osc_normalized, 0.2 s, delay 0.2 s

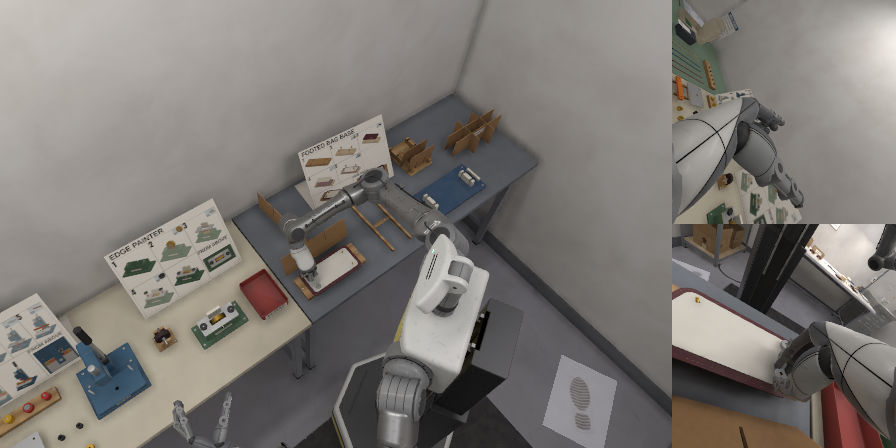R 533 -184 46, 1 -1 -100, -79 61 -1, 11, tips 16 37 134, 26 65 135, 7 63 135, -11 44 62. L 508 451 488, 56 -81 17, -82 -57 2, 104, tips 9 10 133, 25 -112 135, 7 -113 135, -11 -113 131. Base. Camera 146 596 1735, 19 -51 -84, -91 -41 4

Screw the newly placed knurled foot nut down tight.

[0.004, -0.006, -0.001, 0.000, 0.003, -0.632, 1.00, 0.000, 0.000, 0.000, 0.000, 0.000, 0.000, 0.000, 0.000, 0.000, 0.000, 0.010, -0.006, 0.000, 0.000, 0.000, 0.000, 0.000, 0.000, -1.00, 0.000, 0.000, 0.000, 0.000, 0.000, 0.000, 0.000, 0.000, 0.000, 0.000, 0.000, 0.000, 0.000, 0.000, 0.000]
